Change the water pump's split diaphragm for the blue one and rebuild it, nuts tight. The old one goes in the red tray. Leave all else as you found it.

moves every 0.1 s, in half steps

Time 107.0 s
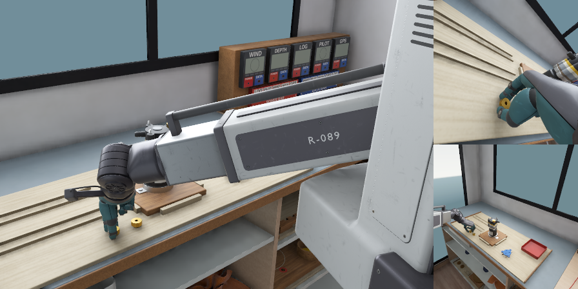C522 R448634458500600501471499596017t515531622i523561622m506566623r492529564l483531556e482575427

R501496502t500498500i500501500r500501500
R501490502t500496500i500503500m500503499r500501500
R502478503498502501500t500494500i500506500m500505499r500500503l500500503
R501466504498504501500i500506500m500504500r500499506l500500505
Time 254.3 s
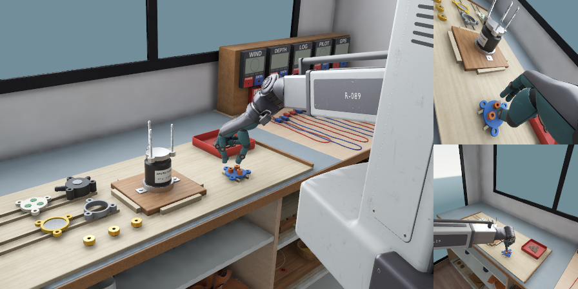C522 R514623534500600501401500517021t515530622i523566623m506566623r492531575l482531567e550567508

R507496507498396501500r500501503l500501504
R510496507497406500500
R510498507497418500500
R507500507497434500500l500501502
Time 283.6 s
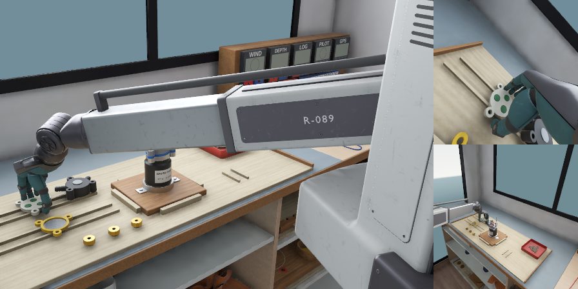C522 R397633483500600500423500563066t515507622i521588623m504588623r488589620l472589604e443577460

Rt500511500i500493500m500490500r500490500l501491503
R501498502i500493500m500495500r500495500
Rt500498500i500497500m500495500r500495500l500494501
Rt500499500i500495501m500499500r500495500l500498500
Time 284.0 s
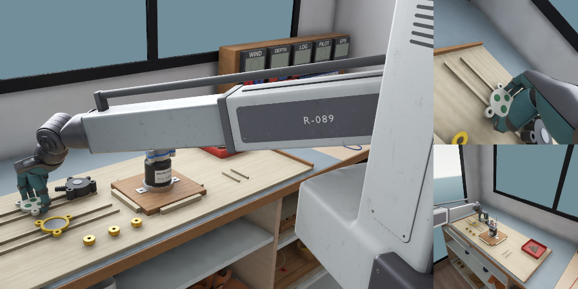C522 R397633483500600500422500563054t515512622i521583623m504580623r488580620l473580607e443577460

Rt501507499i499492500m500498499l500497501
Rt501517498i499491500m500496499
Rt501518497i499491499
Rt501519496i500487499m500493499r500498500l500498500
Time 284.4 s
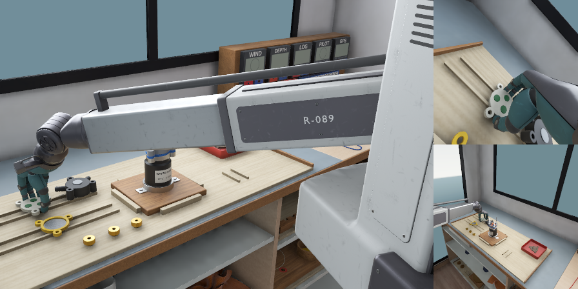C522 R397633483500600500422500563052t515513622i521582623m504579623r488576620l472577607e443577460

R501496502t501518497i500485499r500496500l500497500
R501492502t501517497m500492499
R501484502500502500500
R502474503
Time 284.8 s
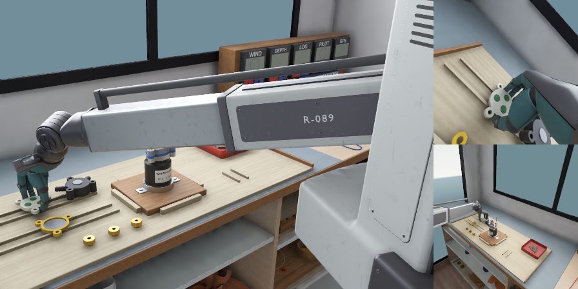C522 R397632483500600500423500563052t515513622i521582623m504579623r488572620l472574607e443575460

R508456504498504501500
R515440507498508501500
R527424510500514500500
R541412515500520500500
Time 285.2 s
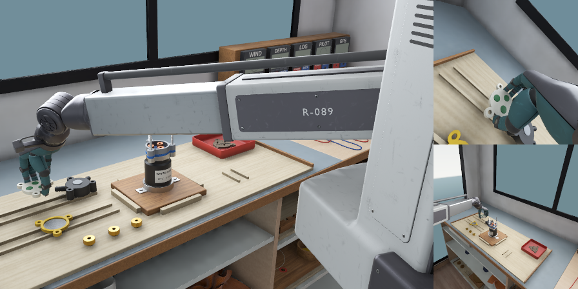C522 R400620484500600500427500568052t515513623i521581623m503578623r488572620l472574607e446565459

R558408522500524500500
R573408529500528500500
R583414533500532500500
R590422536502534499500
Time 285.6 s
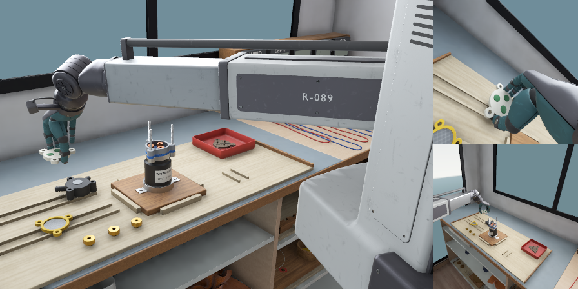C522 R414601489499600500442500581052t515513623i521581623m503578623r488572620l472574607e457548460

R593432536502532499500
R597438536499532498500
R603444539499534498500
R606450541500534500500
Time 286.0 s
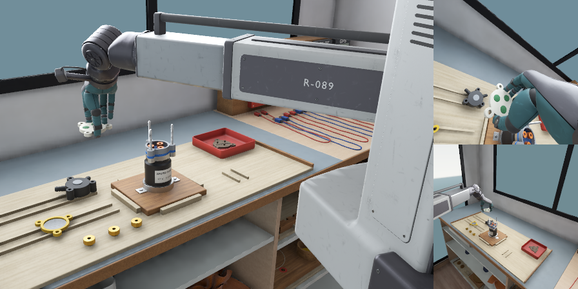C522 R434587497499600500463500593052t515513623i521581623m503578623r488572620l472574607e471537462

R608458543502530499500
R609462542500528497500
R603474539500524497500
R590484536499518498500
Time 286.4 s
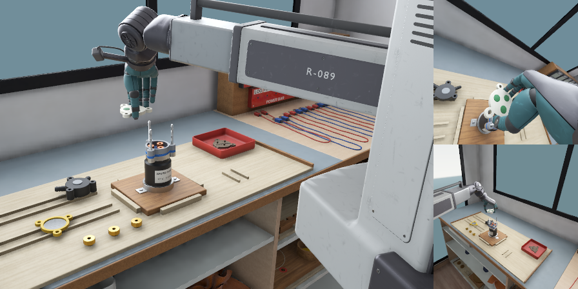C522 R456579505499600500482500598052t515513623i521581623m503578623r488572620l472574607e486530466

R569498527499512498500
R547510520
R525516511502504499500
R509516506
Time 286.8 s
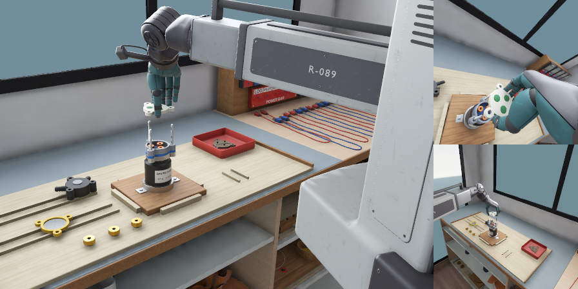C522 R467581509500600500488500599052t515513623i521581623m503578623r488572620l472574607e494531468

R502510503500500500500
hold
hold
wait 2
R500508500
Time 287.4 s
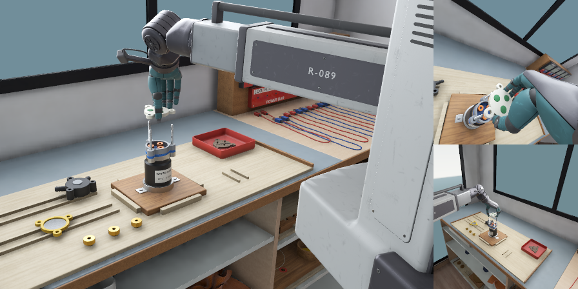C522 R467582509500600500488500599052t515513623i521581623m503578623r488572620l472574607e495532468

R500516497500502500500
R500522497t500518496i499486499m501494499
R500522500
R501520502
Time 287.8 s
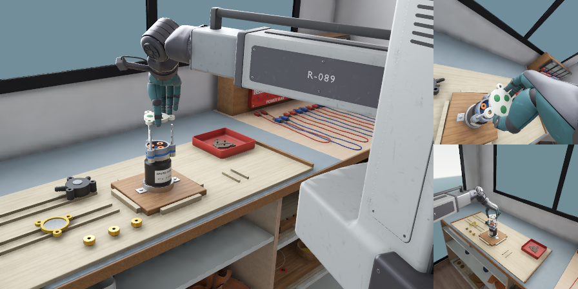C522 R467586508500600500489500599052t514513622i521581623m504579623r488572620l472574607e494536467

R501514502
R502510503
R504508505
R503508508
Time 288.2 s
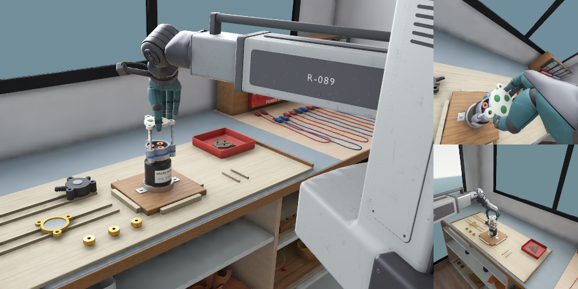C522 R467589509500600500489500599052t514513622i521581623m504579623r488572620l472574607e494538468

R503508508
R504508505
R501508502
hold
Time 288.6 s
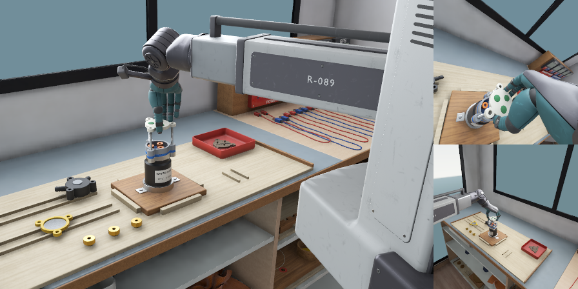C522 R467590509500600500489500599052t514513622i521581623m504579623r488572620l472574607e494540468

R501502502
hold
hold
hold
R501508502
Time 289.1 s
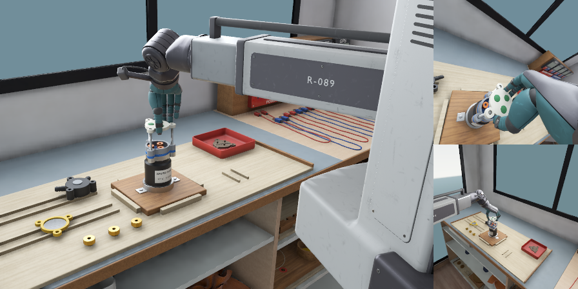C522 R467591509500600500489500599052t514513622i521581623m504579623r488572620l472574607e494540468

R501520502
R501536502
R501544502
R501540502t502518496m500493499
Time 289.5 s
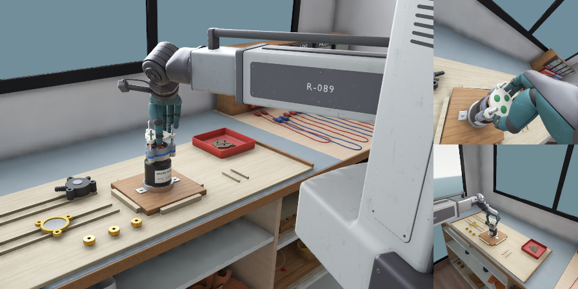C522 R467599509500600500489500599052t514513622i521581623m504579623r488572620l472574607e494545468

R501530502
R501518502
R502512503
hold
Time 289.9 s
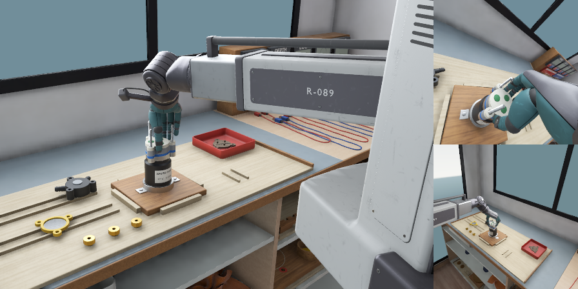C522 R467602509500600500489500599051t515513622i521581623m504579623r488572620l472574607e494549468

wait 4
Rt501509499i500493500m500497500
Rt499500500i500499500m500501500
Rt500499500i500501500r500501500l500501500
hold
R501496502t500499500i500501500m500501500r500502500l500502500
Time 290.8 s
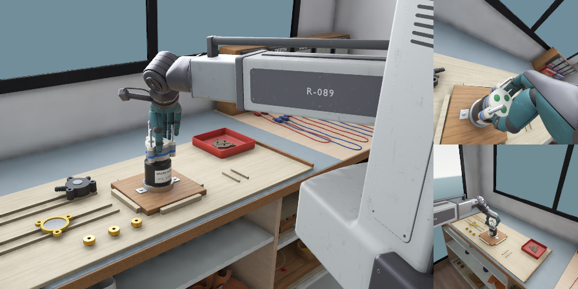C522 R467602509500600500489500599055t515512623i521583623m504580623r488572620l472575607e494549468

R501488502t500499500r500502500l500502500
R501478502t500495500i500505500m500505500r500506500l500505499
R501466502t500493499i500507499m500509499r500512500l500509498
R501446502r500515500l500511497
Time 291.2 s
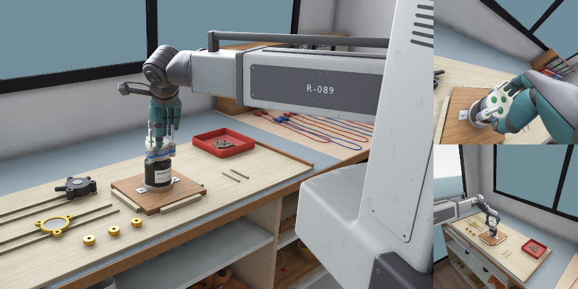C522 R467598509500600500489500599064t515507623i521588623m504585623r488579620l472580607e494546468

R500430500i500502500r500512500l500510497
R494416495500496500500t500499500m500502500
R482412486500492500500t500501500l500502500
R457440464500486500500t500501500
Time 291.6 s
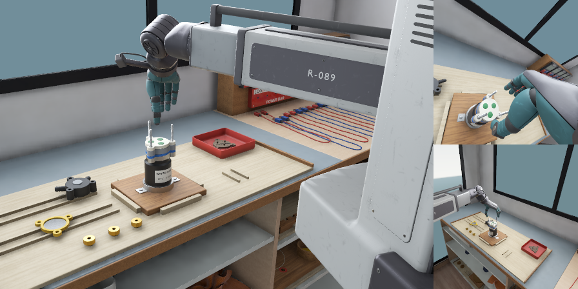C522 R465581507500600500486500599071t515504622i521590623m504590623r488590620l472590604e493532467

R435482444500480500500
R422520433500474500500l500501500
R425540433498472501500
R427550437497470500500
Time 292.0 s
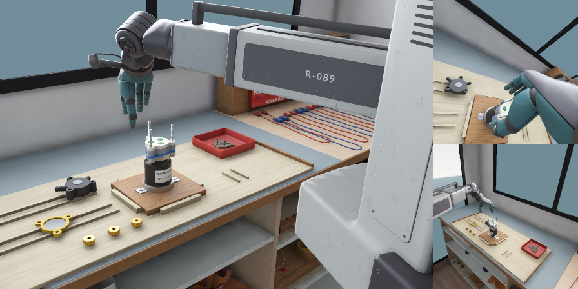C522 R450583494500600501470499595070t515505622i521590623m504590623r488591620l472590604e484533457

R431556439498468501500
R433562442498466501500
R435566444498466501500
R436570445498468501500
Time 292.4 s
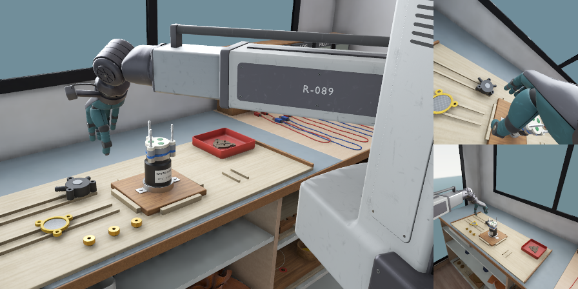C522 R436595481501600500448500585070t515505622i521590623m504590623r488591620l472590604e476543450

R439574446498468501500
R440576447498470501500
R442578451498472501500
R448578456500476503500
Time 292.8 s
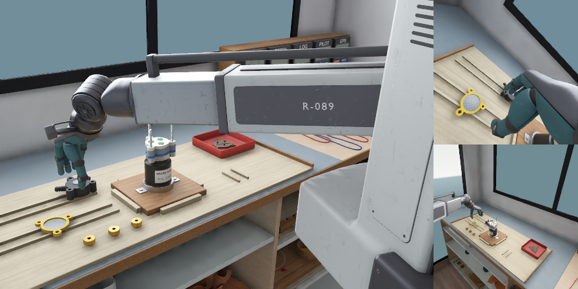C522 R423611469501600500431500572070t515505622i521590623m504590623r488591620l472590604e468556444

R459576463500480503500
R474562477498486501500
R485548489498492501500
R492532496
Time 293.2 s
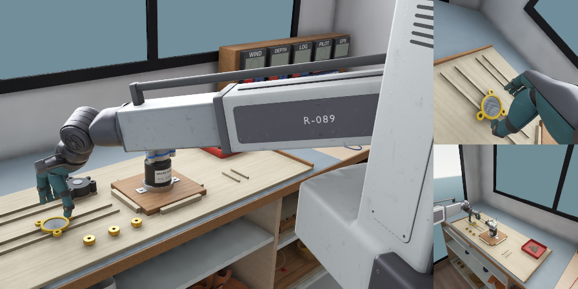C522 R416624463500600500423500564070t515505622i521590623m504590623r488591620l472590604e463568441

R500522500
R501510502500500500500
hold
hold
